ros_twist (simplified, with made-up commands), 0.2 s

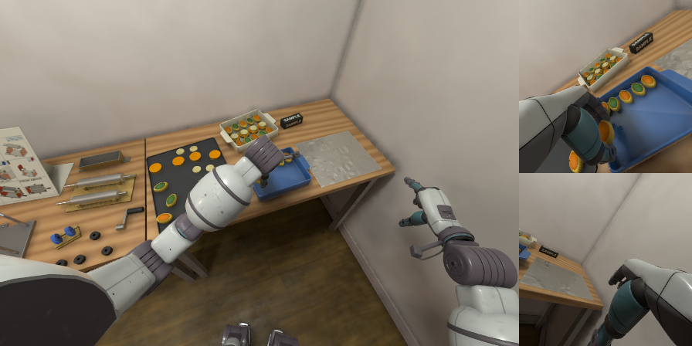R 516 -413 936, 56 -1 -83, 83 -2 56, 86, tips 21 -14 152, 22 130 153, 9 54 93. L 575 82 883, -9 -5 -99, -86 -50 11, 48, tips 21 -22 153, 33 -91 154, 9 -90 154. Base. Head 9 53. Camera 129 12 1519, 59 9 -80, 15 -99 0

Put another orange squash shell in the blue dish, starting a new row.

right_twist: {linear: {x: 0.000, y: 0.000, z: 0.000}, angular: {x: 0.00, y: 0.00, z: 0.00}}
right_gripper: {position: 0.086}
right_thumb: {thumb_x: 0.000, thumb_y: 0.000, thumb_z: 0.000}
right_index: {index_x: 0.000, index_y: 0.000, index_z: 0.000}
right_middle: {middle_x: 0.000, middle_y: 0.000, middle_z: 0.000}
left_twist: {linear: {x: 0.000, y: -0.002, z: -0.050}, angular: {x: 0.00, y: 0.00, z: 0.00}}
left_gripper: {position: 0.033}
left_thumb: {thumb_x: 0.000, thumb_y: 0.000, thumb_z: 0.000}
left_index: {index_x: 0.000, index_y: 0.000, index_z: 0.000}
left_middle: {middle_x: 0.000, middle_y: 0.000, middle_z: 0.000}
cmd_vel: {linear: {x: 0.000, y: 0.000}, angular: {z: 0.00}}
head: {pan: 0.00, tilt: 0.00}
